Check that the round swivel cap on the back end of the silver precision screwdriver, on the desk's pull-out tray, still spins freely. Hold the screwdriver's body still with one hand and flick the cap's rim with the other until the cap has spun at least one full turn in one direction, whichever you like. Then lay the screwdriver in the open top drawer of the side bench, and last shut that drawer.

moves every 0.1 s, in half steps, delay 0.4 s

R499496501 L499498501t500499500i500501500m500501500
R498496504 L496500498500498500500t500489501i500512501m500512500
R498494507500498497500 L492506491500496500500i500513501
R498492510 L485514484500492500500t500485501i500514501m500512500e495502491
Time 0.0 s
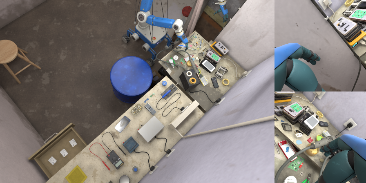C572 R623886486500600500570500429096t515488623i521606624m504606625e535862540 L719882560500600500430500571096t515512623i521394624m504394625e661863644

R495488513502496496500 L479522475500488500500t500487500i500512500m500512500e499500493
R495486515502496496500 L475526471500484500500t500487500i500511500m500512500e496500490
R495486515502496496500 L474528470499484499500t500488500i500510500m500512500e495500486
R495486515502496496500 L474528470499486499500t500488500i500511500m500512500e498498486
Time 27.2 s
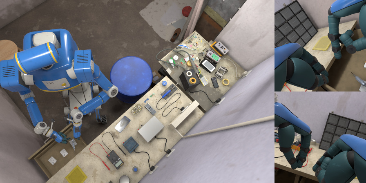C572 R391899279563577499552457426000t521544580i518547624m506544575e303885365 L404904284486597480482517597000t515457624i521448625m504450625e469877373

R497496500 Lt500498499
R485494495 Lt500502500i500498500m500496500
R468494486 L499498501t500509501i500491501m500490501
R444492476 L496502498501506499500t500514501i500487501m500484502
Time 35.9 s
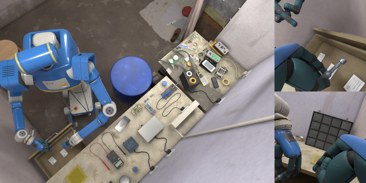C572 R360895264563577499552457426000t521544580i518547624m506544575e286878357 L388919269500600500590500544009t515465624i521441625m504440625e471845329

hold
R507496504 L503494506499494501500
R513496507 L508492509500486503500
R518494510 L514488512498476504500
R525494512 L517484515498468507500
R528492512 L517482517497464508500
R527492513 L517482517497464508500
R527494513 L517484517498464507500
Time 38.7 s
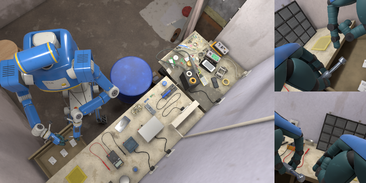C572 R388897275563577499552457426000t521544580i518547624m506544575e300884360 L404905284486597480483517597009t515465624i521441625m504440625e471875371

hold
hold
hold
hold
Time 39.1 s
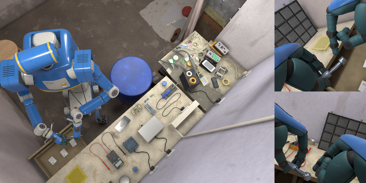C572 R391899276563577499552457426000t521544580i518547624m506544575e302885361 L404905284486597480482517597009t515465624i521441625m504440625e471875371

hold
R499498501
hold
Lt500487496m501505498
R499496501
R499500501
R497512503
R497526506
R495522510
R497510514
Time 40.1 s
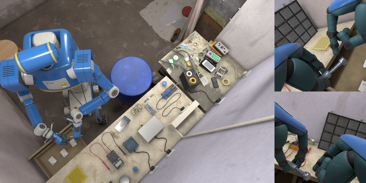C572 R390900276563577499552457426000t521544580i518547624m506544575e301885361 L404905284486597480483517597009t515465624i521441625m504440625e471875371

R498494516
R501484513
R504480507e510502505
R504480504
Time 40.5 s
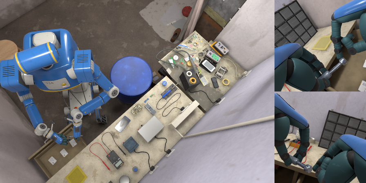C572 R390904276563577499552457426000t521544580i518547624m506544575e301885362 L404905284486597480483517597009t514465624i521441625m504440625e471875371

R503478506
R503478506
R504480499
R505486490
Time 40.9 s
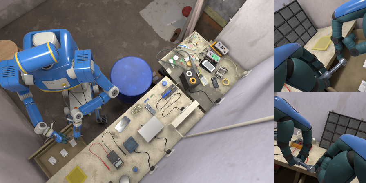C572 R390902279563578499552457426000t521544580i518548624m506544575e301885364 L404904284486597480483517597009t514465624i521441625m504440625e471875371

R499514484
R493540487
R492538500
R493516513 Lt502487496
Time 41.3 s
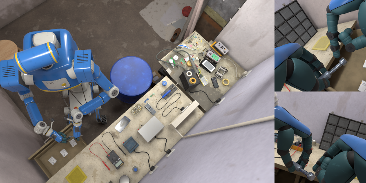C572 R391898279563577499552457426000t521544580i518548624m506544575e302885364 L404905284486597480483517597009t514465624i521441625m504440625e471875371

R495496515
R500484511
R504478507
R506478506
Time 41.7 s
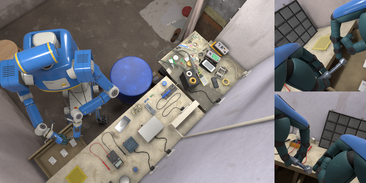C572 R390904277563577499552457426000t521544580i518548624m506544575e301885362 L404905284486597480483517597009t514465624i521441625m504440625e471875371

R504478504i499503501
R503478506
R503478503i499500500
R503478500i500498500
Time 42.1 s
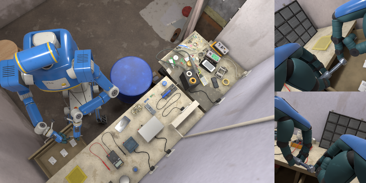C572 R390902279563578499552457426000t521544580i518548624m506544575e301885364 L404904284486597480483517597009t515465624i521441625m504440625e471875371

R499480487i501497499
R493484479i500499500
R493490484 L499498501
R496494496i500502501
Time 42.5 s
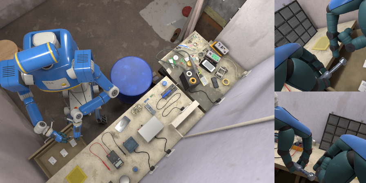C572 R390898279563577499552457426000t521544580i517550625m506544575e301885364 L404905284486597480483517597009t515465624i521441625m504440625e471875371

Ri500501500
hold
R500504503
R498534504i500499500e505502509
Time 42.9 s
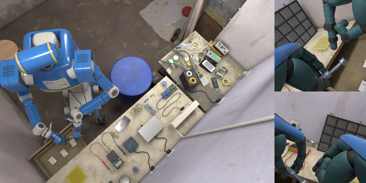C572 R390895276563578499552457426000t521544580i517547624m506544575e301884361 L404905284486597480483517597009t515465624i521441625m504440625e471875371

R497560506500500503500i500501500
R497548511
R497518517500500500500
R498496516 Lt503487496
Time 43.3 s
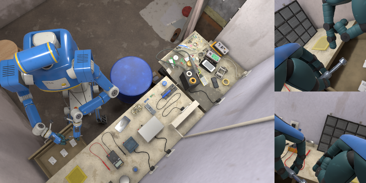C572 R390895276563577499552457426000t521544580i517547624m506544575e301884361 L404905284486597480483517597009t515465624i521441625m504440625e470875371

R501484510i499502501
R504480507
R503478506
R503478506i500501500
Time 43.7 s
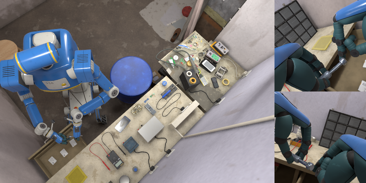C572 R389904278563578499552458426000t521544580i518546624m506544575e301885364 L404905284486597480483517597009t515465624i521441625m504440625e470875371

R503478506
R504480499
R505488490i500499500
R498516486i500500501
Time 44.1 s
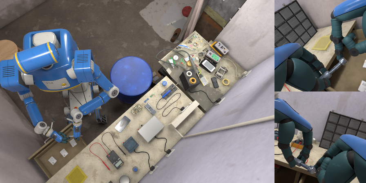C572 R390901279563578499552457426000t521544580i517548625m506544575e301885365 L404905284486597480483517597009t515465625i521442625m504440625e470875371

R493540487
R492536500
R493514513
R498496516
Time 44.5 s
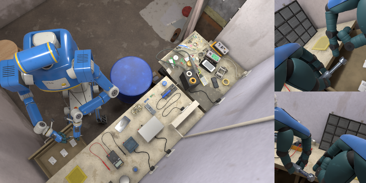C572 R390898279563578499552457426000t521544580i517548624m506544575e302885363 L404905284486597480483517597009t515465625i521441625m504441625e470875371

R503484511
R504480507
R503480506
R503478506
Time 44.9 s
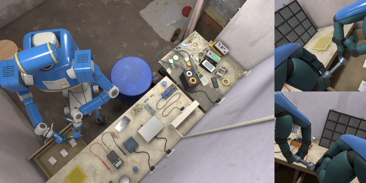C572 R389904278563578499552458426000t521544580i518547624m506544575e300885364 L404905284486597480483517597009t515465625i521441625m504441625e470875371

R503476506
R504476504
R504478499
R497482489
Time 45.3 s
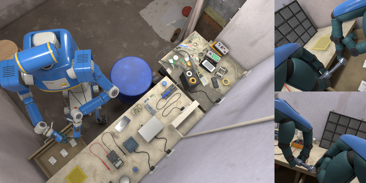C572 R390901279563578499552457426000t521544580i517547624m506544575e301885364 L404905284486597480483517597009t515465625i521442625m504440625e470875371

R491484479e505500482
R492488483e503500486
hold
hold
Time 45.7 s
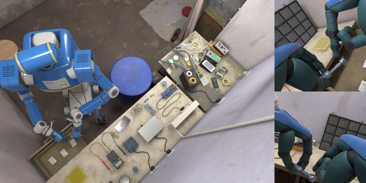C572 R390897280563578499552457426000t521544580i518547624m506544575e301885364 L404905284486597480483517597009t515465625i521442625m504441625e470875371

hold
hold
hold
hold
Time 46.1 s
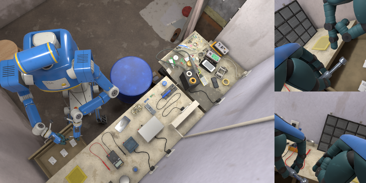C572 R389895276563578499552457426000t521544580i518547624m506544575e302885361 L404905284486597480483517597009t515465625i521442625m504441625e470875371

hold
hold
hold
hold
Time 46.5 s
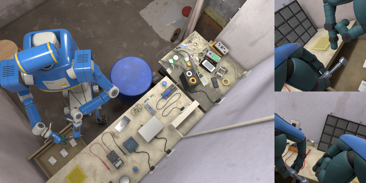C572 R389895277563578499552457426000t521544580i518547624m506544575e302885361 L404905284486597480483517597009t515465625i521442625m504441625e470875371

hold
hold
hold
hold
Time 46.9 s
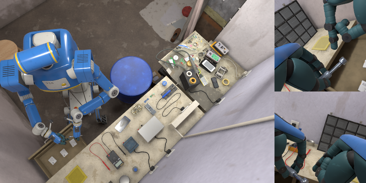C572 R389895277563578499552457426000t521544580i518547624m506544575e302885361 L404905284486597480483517597009t515465625i521442625m504441625e470875371

hold
hold
hold
hold
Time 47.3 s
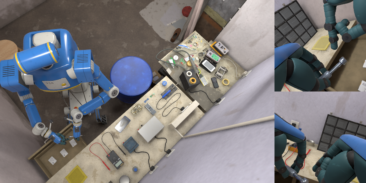C572 R389895277563578499552457426000t521544580i518547624m506544575e302885361 L404905284486597480483517597009t515465625i521442625m504441625e470875371

hold
hold
hold
hold
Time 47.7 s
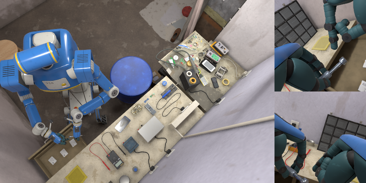C572 R389895277563578499552457426000t521544580i518547624m506544575e302885361 L404905284486597480483517597009t515465625i521442625m504441625e470875371

hold
hold
hold
hold
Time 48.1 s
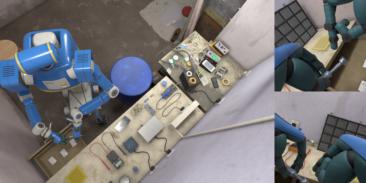C572 R389895277563578499552457426000t521544580i518547624m506544575e302885361 L404905284486597480483517597009t515465625i521442625m504441625e470875371

hold
hold
hold
hold
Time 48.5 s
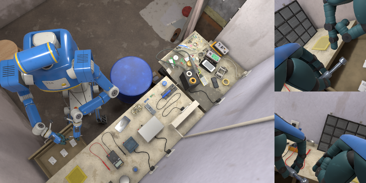C572 R389895277563578499552457426000t521544580i518547624m506544575e302885361 L404905284486597480483517597009t515465625i521442625m504441625e470875371

R480492497
R455488493499502501500
R426494504498506507500 L492500497500506497500
R406504517494508514500 L483502491502514496500e506488475
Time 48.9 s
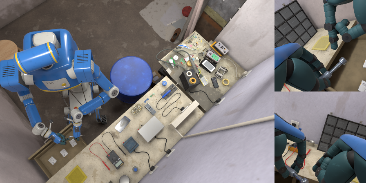C572 R389895277563578499552457426000t521544580i518547624m506544575e302885361 L404905284486597480483517597009t515465625i521442625m504441625e470875371

R399514533491510520500 L472504482503524494500
R400522540491512522500 L467508476503532492500
R403526546489512524500e457476582 L464510474503538492500t501487496
R405528546489512524500e462472585 L461510474503538492500
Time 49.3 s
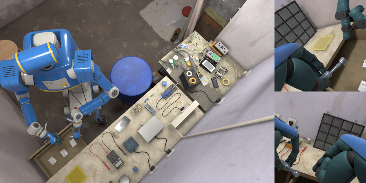C572 R378894276560580497552459425000t521544580i518547624m506544575e296883363 L403905283486597481486517597009t515465625i521442625m504441625e470875371

R404528544489512524500e464466584 L463508472504536493500
R404528544489512524500e467460581 L461510474506536492500
R403530546489512524500e471458580 L463510472505538490500
R408534543489512524500 L462510475503538492500
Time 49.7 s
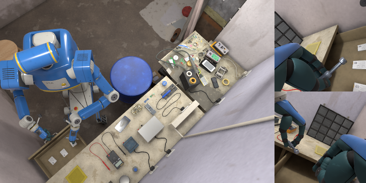C572 R357900284545588486552461424000t521544580i518547624m506544575e285878378 L396908278488598486510515598009t515465625i521442625m504441625e472871361

R426554535492510521500 L462508475504536493500
R446578524495508515500 L464508474504536493500
R474600511497504508500 L463510472504538493500
R494608500 L464518474503536492500
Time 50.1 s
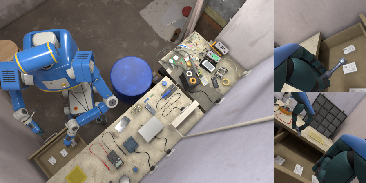C572 R335907292528593476551464422000t521544580i518547624m506544575e277870396 L388910272492599493537510593009t515465625i521442625m504441625e470865348

R506608494 L464538474503534492500
R509606495 L468564478503530494500
R507600496 L479584487502520496500
R506588497 L493598496500510497500
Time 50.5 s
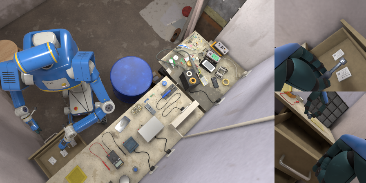C572 R326924296519594471551466421000t521544580i518547624m506544575e275866403 L380913267496600497560504580009t515465625i521442625m504441625e466858336

R504562499 L500604500
R503538500 L503602503
R503516500 L501588504
L503570503
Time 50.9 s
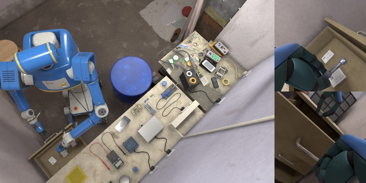C572 R327947294519594471551466421000t521544580i518547624m506544575e273868392 L375928262501600500574499567009t515465625i521442625m504441625e455856329

R501498501 L503548503
L503530503e473500498
L501512501
hold
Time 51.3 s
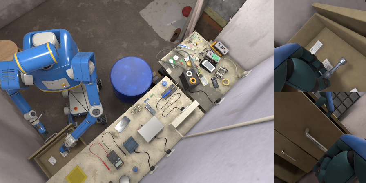C572 R327955294519594471551466421000t521544580i518547624m506544575e270869382 L375949262501600500574499567009t515465625i521442625m504441625e445862331

hold
L500496503
hold
hold
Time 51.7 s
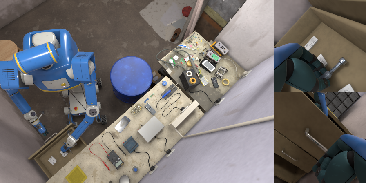C572 R327955294519594471551466421000t521544580i518547624m506544575e270869382 L375955262501600500574500567009t515465625i521442625m504441625e439863331

R503496503
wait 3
L500498503
L500502503
L501504501
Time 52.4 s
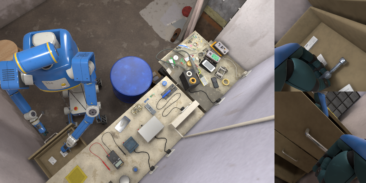C572 R327955294519594471551466421000t521544580i518547624m506544575e271869382 L375955262501600500574500567009t515465625i521442625m504441625e438863331

L501504501
L501504501
L501506501
L501496501
L503496503
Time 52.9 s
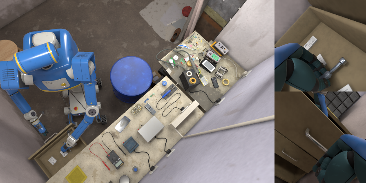C572 R327955294519594471551466421000t521544580i518547624m506544575e271869382 L375956262501600500574500567009t515465625i521442625m504441625e437863331

hold
hold
hold
hold
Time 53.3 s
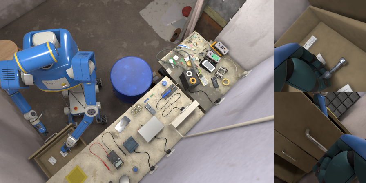C572 R327955294519594471551466421000t521544580i518547624m506544575e271869382 L375956262501600500574499567009t515466625i521442625m504441625e436863331

Lt501491498i499506498m500503499
Lt500497499i500502499m500501499
Lt500501500i500499500m500499500
Lt500503500i500497500m500496500
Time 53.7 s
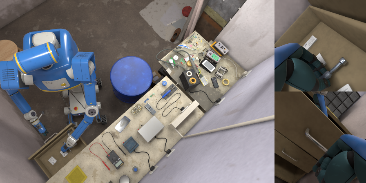C572 R327955294519594471551466421000t521544580i518547624m506544575e271869382 L375956262501600500574500567009t515466625i521442625m504441625e437863331

Lt500506500i500495500m500495500
Li500495500m500495500
Lm500498500
Lt500501499
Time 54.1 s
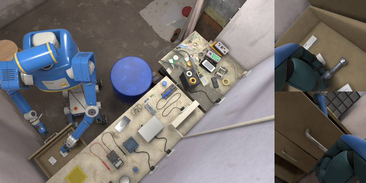C572 R327955294519594471551466421000t521544580i518547624m506544575e271869382 L375956262501600500574500567011t515467625i521441625m504440625e437863331

L501494501t500499500
L501480501
L501458501
L501430501
